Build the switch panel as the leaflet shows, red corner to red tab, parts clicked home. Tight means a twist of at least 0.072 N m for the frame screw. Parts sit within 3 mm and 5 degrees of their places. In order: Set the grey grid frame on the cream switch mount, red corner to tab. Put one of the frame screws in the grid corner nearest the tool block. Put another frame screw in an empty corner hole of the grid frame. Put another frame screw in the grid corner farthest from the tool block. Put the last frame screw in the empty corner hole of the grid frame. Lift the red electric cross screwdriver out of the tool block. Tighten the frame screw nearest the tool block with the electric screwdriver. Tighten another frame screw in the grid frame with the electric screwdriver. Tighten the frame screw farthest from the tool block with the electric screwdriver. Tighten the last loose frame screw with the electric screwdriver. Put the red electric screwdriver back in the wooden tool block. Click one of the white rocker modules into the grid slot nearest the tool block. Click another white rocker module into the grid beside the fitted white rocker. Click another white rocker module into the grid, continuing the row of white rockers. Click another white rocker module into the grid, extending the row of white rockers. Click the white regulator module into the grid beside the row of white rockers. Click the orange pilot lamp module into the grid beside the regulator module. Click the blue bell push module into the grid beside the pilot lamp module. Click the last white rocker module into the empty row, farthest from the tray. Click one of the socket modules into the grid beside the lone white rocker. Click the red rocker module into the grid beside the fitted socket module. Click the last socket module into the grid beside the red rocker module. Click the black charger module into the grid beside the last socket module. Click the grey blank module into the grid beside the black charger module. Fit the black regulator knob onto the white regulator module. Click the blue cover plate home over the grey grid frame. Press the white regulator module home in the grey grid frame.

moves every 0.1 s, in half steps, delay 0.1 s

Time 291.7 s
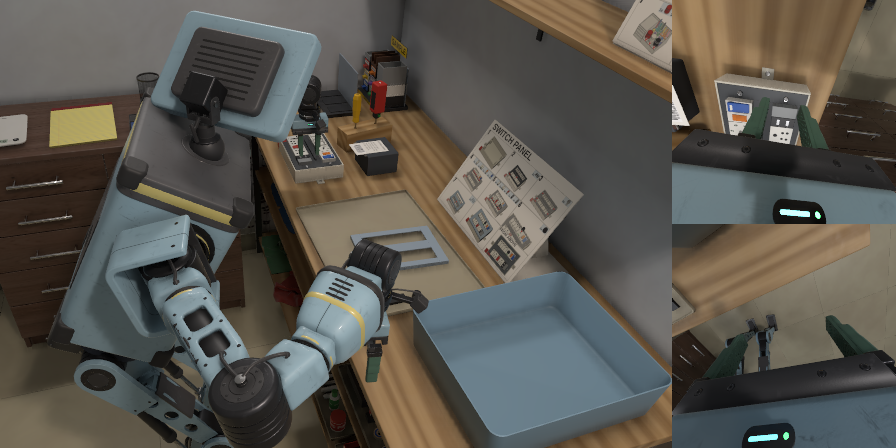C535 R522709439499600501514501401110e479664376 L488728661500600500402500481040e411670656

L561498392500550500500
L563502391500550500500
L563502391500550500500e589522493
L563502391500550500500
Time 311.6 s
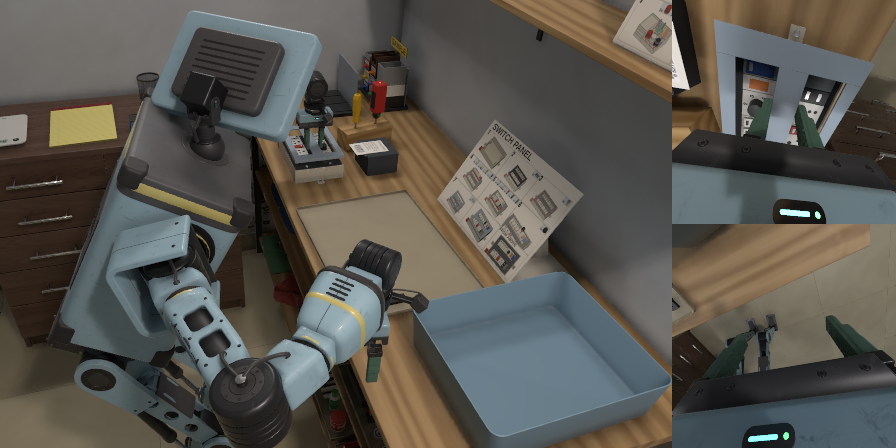C535 R522709439499600501514501401110e479664376 L489733683500600500405500470033e418674657

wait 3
L500506500
L500514500
L502516499
L500514500
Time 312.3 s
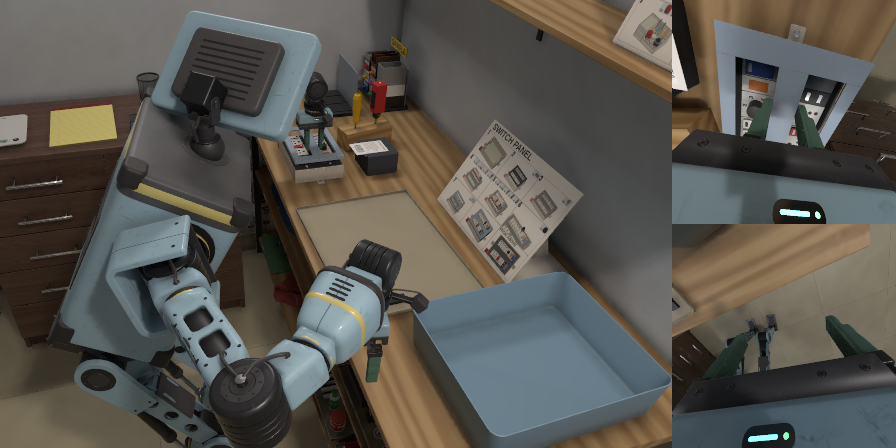C535 R522709439499600501514501401110e479664376 L490734683500600500405500470033e418674657

L500512500
L500510500
L500508500
L500504500
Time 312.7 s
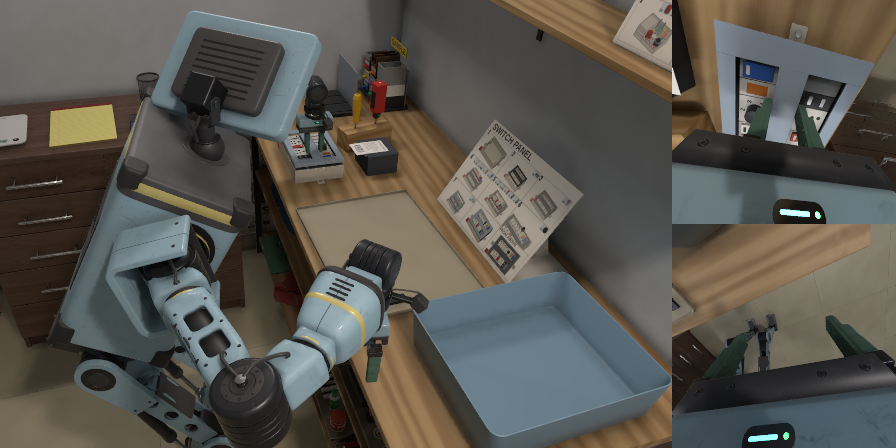C535 R522709439499600501514501401110e479664376 L490737683500600500405500470033e418674657

hold
L500500500
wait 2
L500500500499500498510
L500500500499500498504
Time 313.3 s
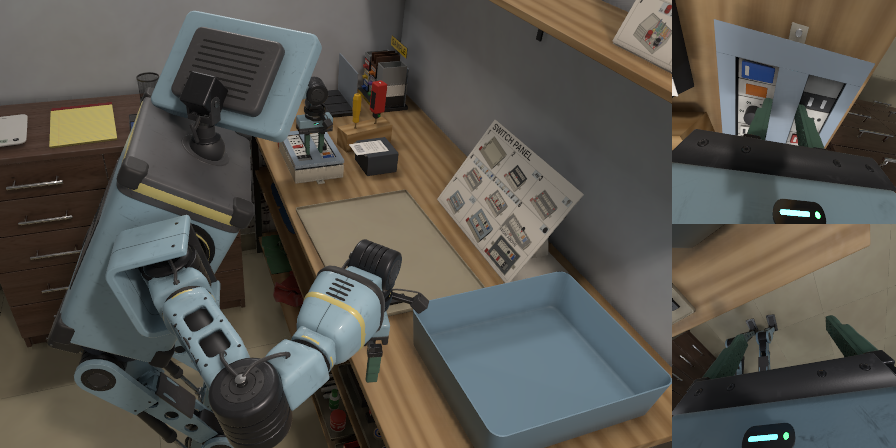C535 R522709439499600501514501401110e479664376 L490738683500600500405500470033e418674657

hold
hold
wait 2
L500492500
L499486503500500500463
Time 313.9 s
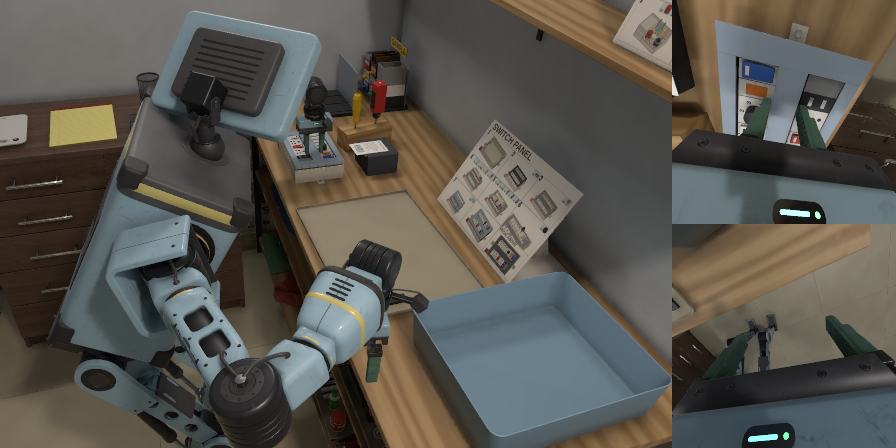C535 R522709439499600501514501401110e479664376 L490738683500600500405500470037e418674657

L495486513
L490492526
L488498536
L485502544
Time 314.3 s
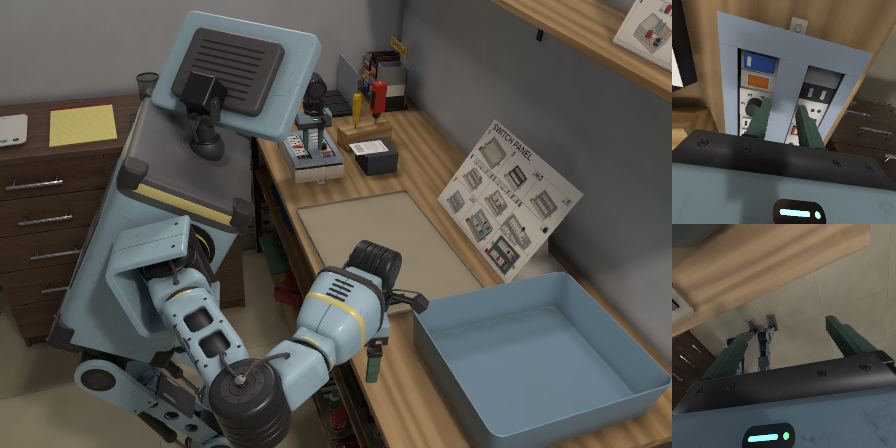C535 R522709439499600501514501401110e479664376 L488735686501600499404500470028e418674657

L491508528
L494510516
L497510508
L499510503
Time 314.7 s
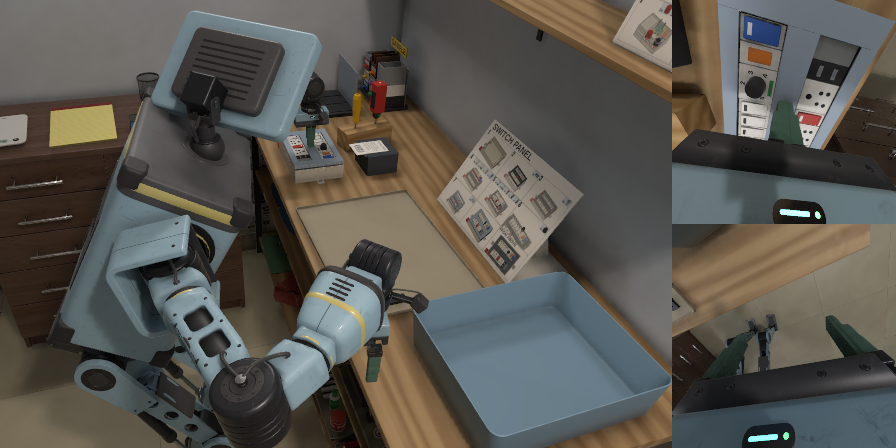C535 R522709439499600501514501401110e479664376 L486737692501600499405500470000e418674657

L500510500
L500512500
L500512500501500502500
hold
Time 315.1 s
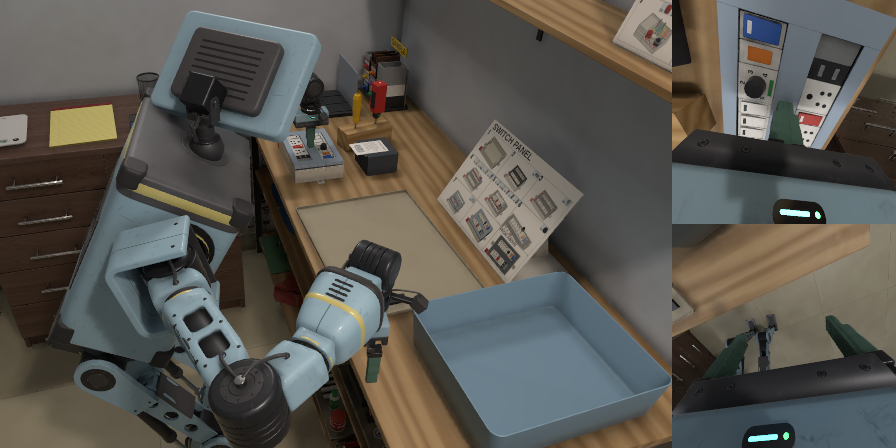C535 R522709439499600501514501401110e479664376 L487737692501600500405501470000e419675657

hold
L500510500
L500506500
L499506503
L498506505500498500500
L497506508
L495506509501498502500
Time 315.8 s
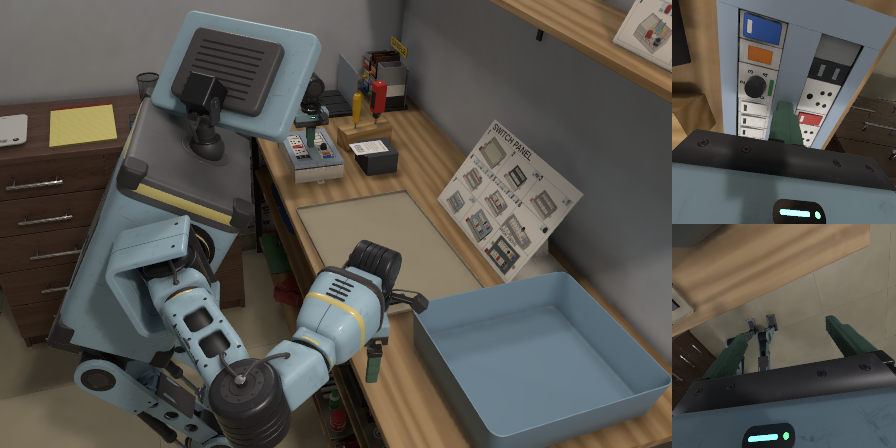C535 R522709439499600501514501401110e479664376 L487737692501600500405500470000e419675657

L495506509501498502500
L494506507
L496506506
hold
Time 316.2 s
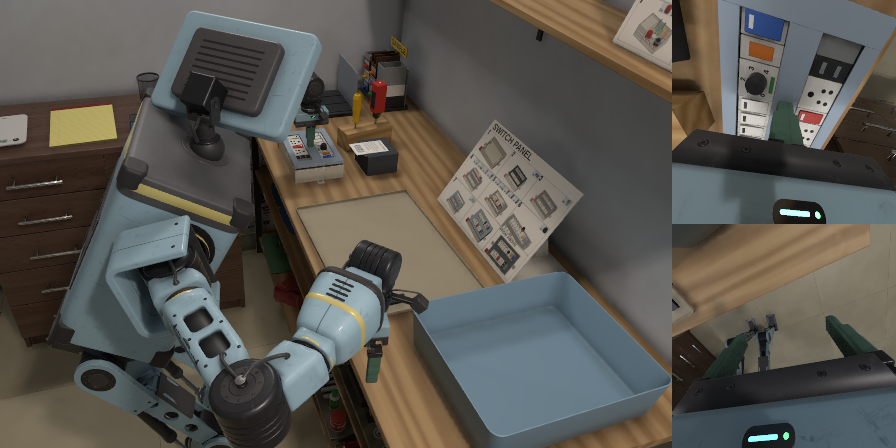C535 R522709439499600501514501401110e479664376 L486737693501600499405500469000e419675656

L499500498
L501496493503502501500
L503500492
L501508497
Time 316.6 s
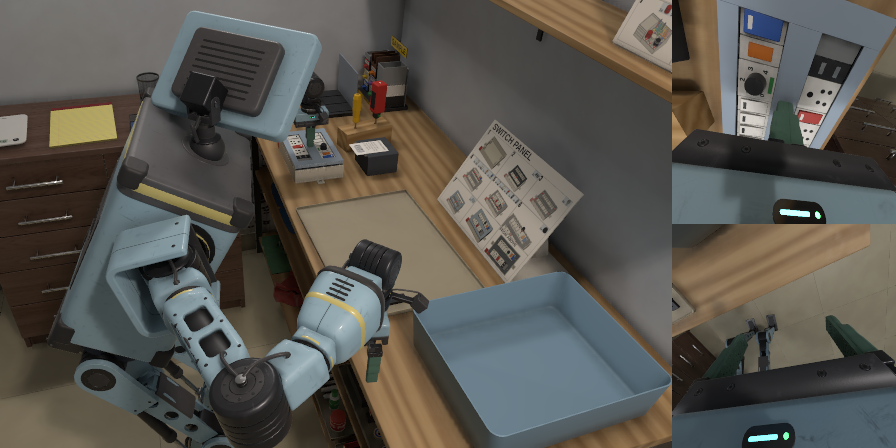C535 R522709440499600501514501401110e479664376 L486737692500600500405500469000e419675657

L500512500
L500512500
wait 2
L500510500
L500506500
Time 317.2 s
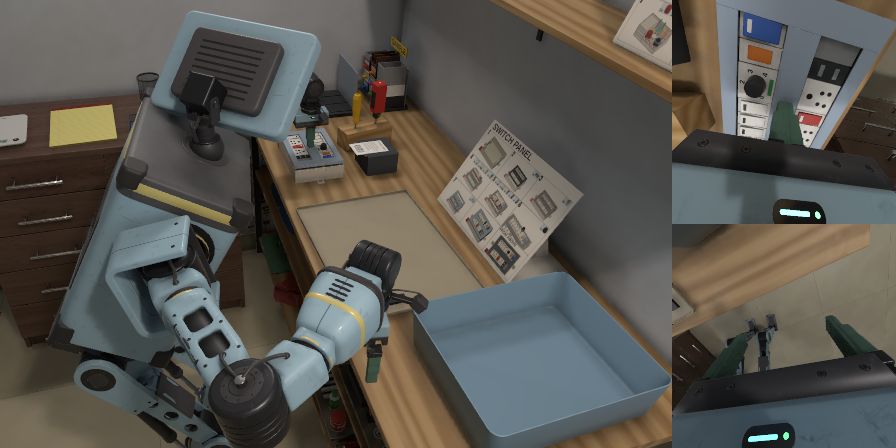C535 R522709439499600501514501401110e479664376 L486737692500600500405501469000e419675657

L499506503
L498506505
L497506508
L496506511500498500500
L496506511
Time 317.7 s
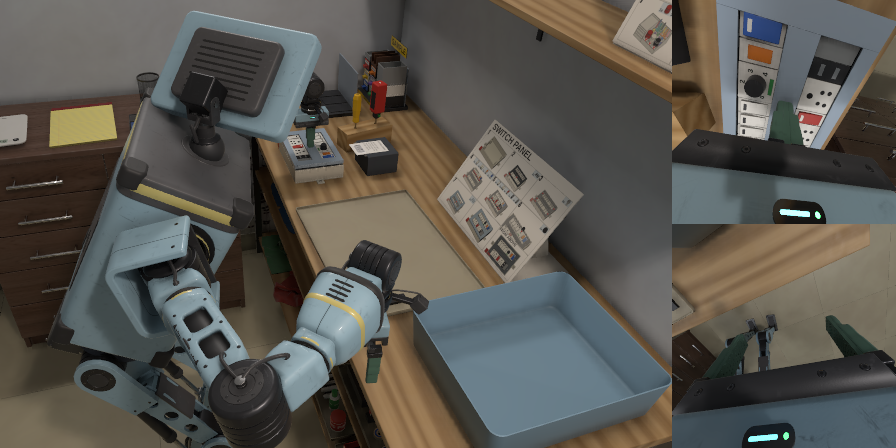C535 R522709439499600501514501401110e479664376 L486737692500600500405500469000e419675656

L495506509
L495506509
L496504506
L500500500
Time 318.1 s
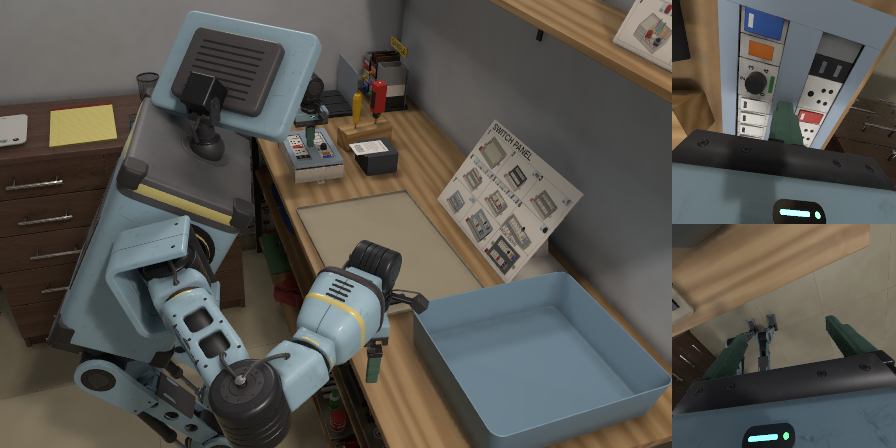C535 R522709439499600501514501401110e479664376 L486737693501600499405501469000e419675657

L503496492501502502500
L503500492
L503508497
L502512499
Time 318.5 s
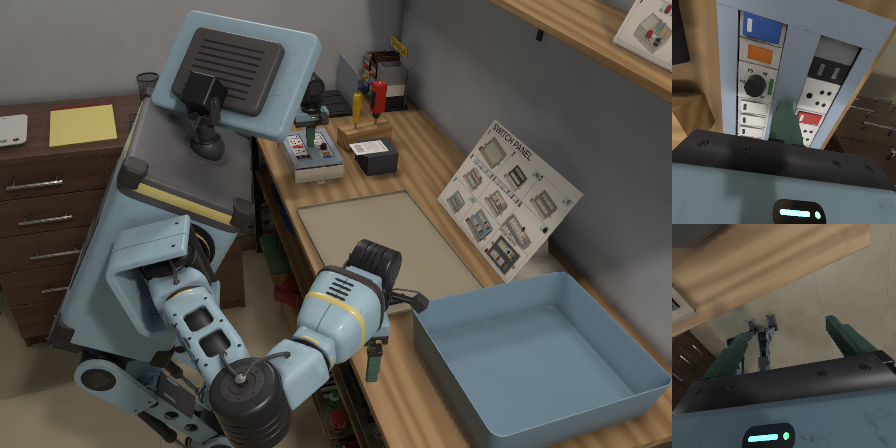C535 R522709439499600501514501401110e479664376 L486737692500600500405500469000e419675657

L502512499
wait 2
L502510499
L500506500
hold
L499506503
L498506505500498500500
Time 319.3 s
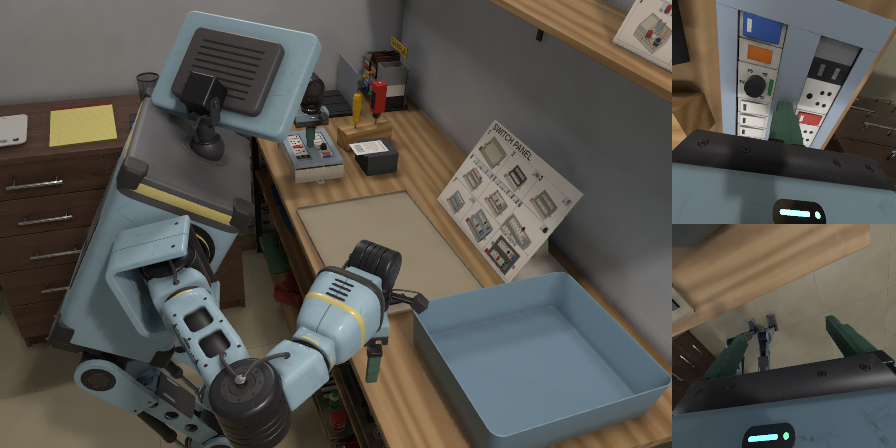C535 R522709439499600501514501401110e479664376 L486737692500600500405500469000e419675657

L496506506
L497506508
L495506509
L497506508503498501500
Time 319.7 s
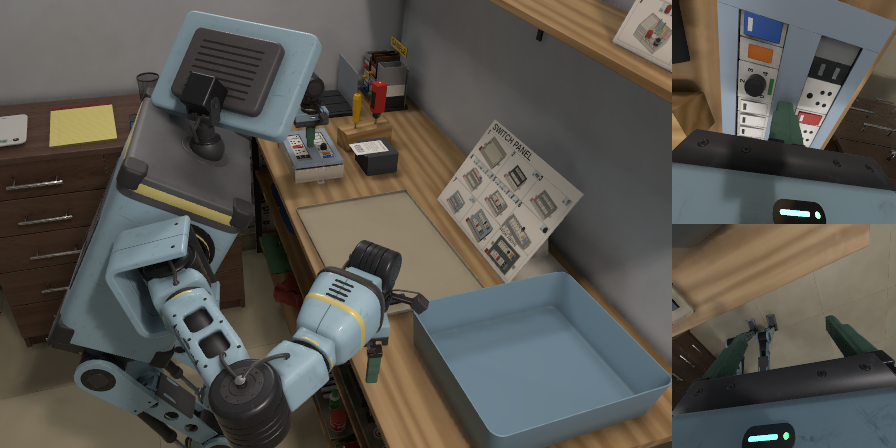C535 R522709439499600501514501401110e479664376 L486737692500600499405500469000e419675656

L496504506
L500500500500502500500
L503496497500504500500
L502500495
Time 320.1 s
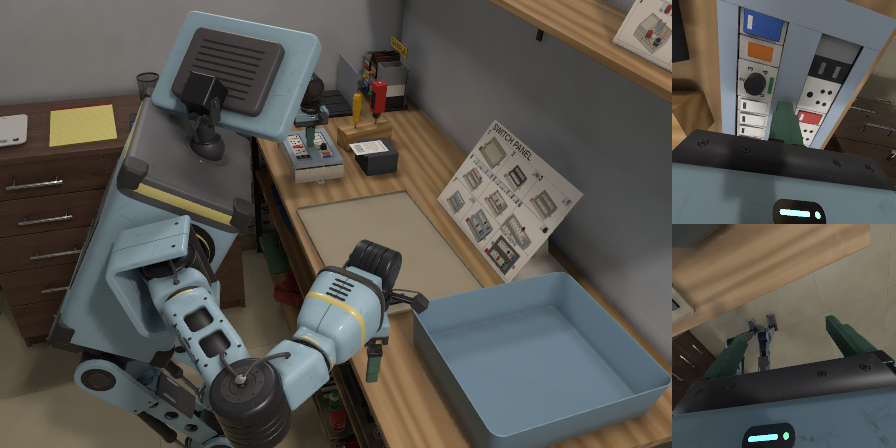C535 R522709440499600501514501401110e479664376 L486737693500600499405500469000e419675657

L501508497
L500510500
L502512499
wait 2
L502508499
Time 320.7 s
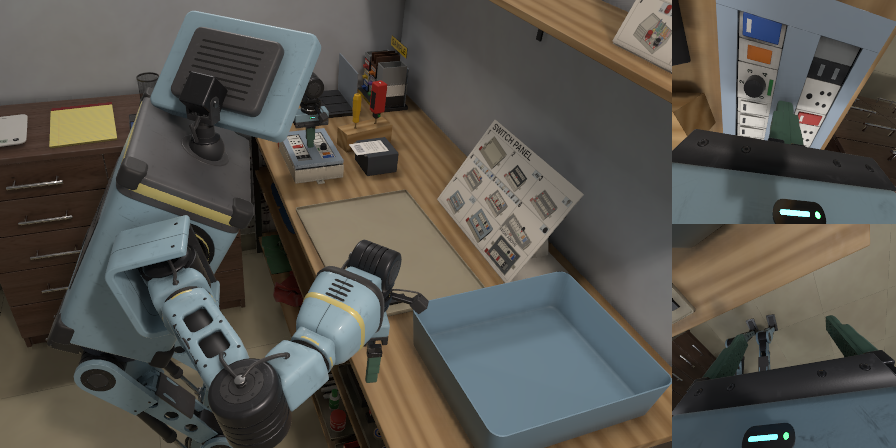C535 R522709439499600501514501401110e479664376 L486737692501600500405501470000e419675657

L502506499
L501506497
L502506495500498500500
L503506492
L503506492500498500500
L501506493
